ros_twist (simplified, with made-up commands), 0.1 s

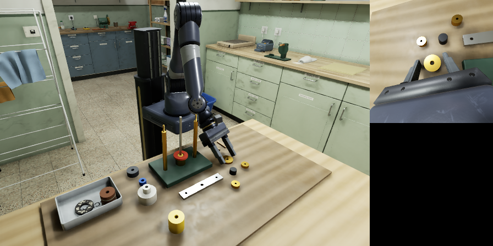R 514 -202 850, 70 -2 -71, -4 -100 0, 58. Base. Camera 849 -804 1360, -59 65 -48, 73 68 1

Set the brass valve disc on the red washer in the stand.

twist: {linear: {x: 0.000, y: 0.000, z: 0.000}, angular: {x: 0.00, y: 0.00, z: 0.00}}
gripper: {position: 0.058}
cmd_vel: {linear: {x: 0.000, y: 0.000}, angular: {z: 0.00}}
